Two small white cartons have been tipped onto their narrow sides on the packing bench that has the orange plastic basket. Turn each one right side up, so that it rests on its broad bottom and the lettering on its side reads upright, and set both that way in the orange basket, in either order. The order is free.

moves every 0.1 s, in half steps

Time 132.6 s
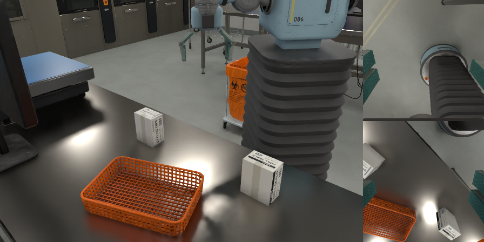C528 R517567472500600500600500502120e486504524 L663599403500600500400500498120e662556461

hold
R504512492496496501500
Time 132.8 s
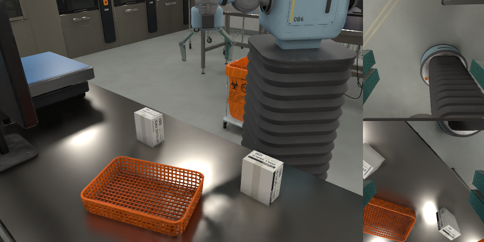C528 R517567472500600500600500502120e486504524 L663599403500600500400500498120e662556461

R509530479493488503500
R513550467489480504500
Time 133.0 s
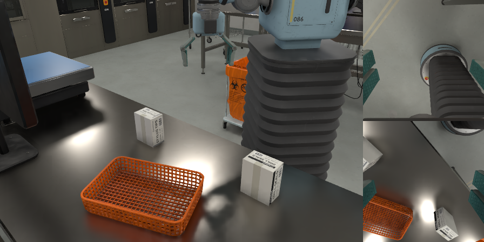C528 R518572469498600497600502508120e487502522 L663599403500600500400500498120e662556461

R515566454482474504500
R515572448480470503500
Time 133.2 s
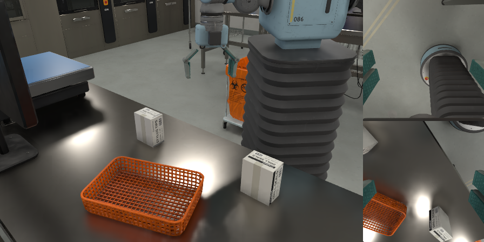C528 R519580464497600491598505518120e489499516 L663599403500600500400500498120e662556461

R513570448478468504500
R511568449477466502500
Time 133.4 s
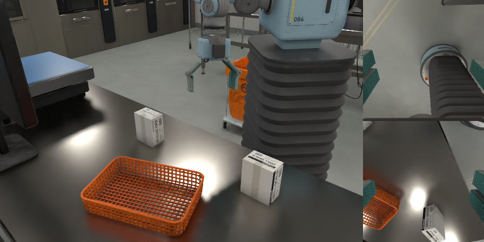C528 R520588458497599484595508530120e492497509 L663600403500600500400500498120e662556461

R510562452478466498500
R508558454478468498500
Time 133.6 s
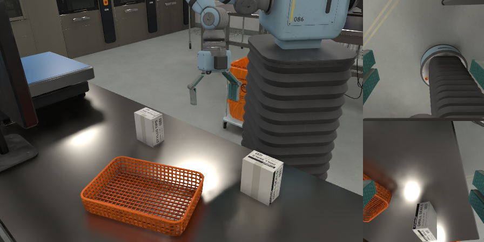C528 R521595453500597477591510541120e493499503 L663600403500600500400500498120e662556461

R507556457478468498500
R506552459479466495500
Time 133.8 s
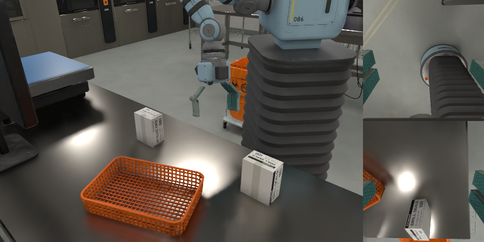C528 R522601448504595470585513551120e495501498 L663599403500600500400500498120e662556461

R505546462481466494500
R502542465481466494500
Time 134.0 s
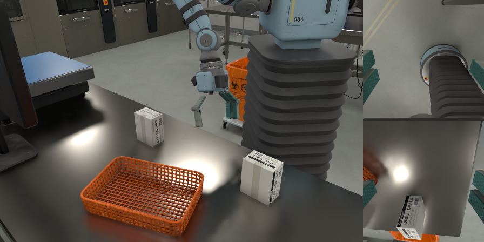C528 R522607444510593465578514561120e495504494 L663599403500600500400500498120e662556461

R501536470482466496500
R500530477483466496500
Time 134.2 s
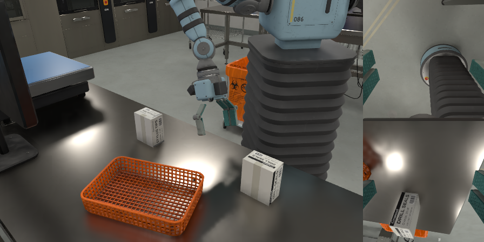C528 R523611441516591462570517569120e496507491 L663599403500600500400500498120e662556461

R499524479487464494500
R496518484489468493500
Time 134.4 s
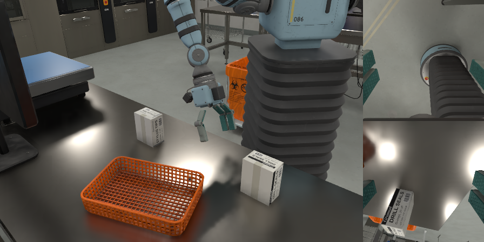C528 R523613439521589461563518576120e496510490 L663599403500600500400500498120e662556461

R496510489490474495500
R493506494492476496500
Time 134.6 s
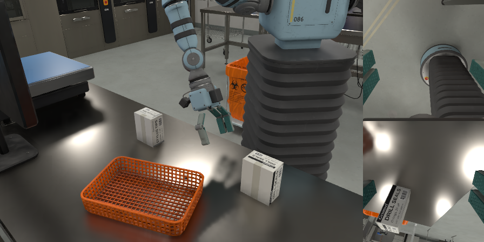C528 R522614438529587460553520582120e495512489 L663600403500600500400500498120e662556461

R490502497495476498500
R486498497495470498500
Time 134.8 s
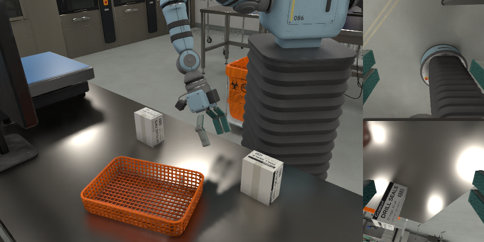C528 R521614437533586462544521587120e495512489 L663600403500600500400500498120e662555461

R483498500497466499500
R478492504498466501500
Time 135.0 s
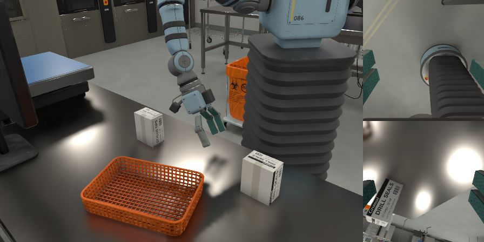C528 R519614437538586465535522591120e495513489 L663600403500600500400500498120e662555462

R473484508500464500500
R467478510503464501500
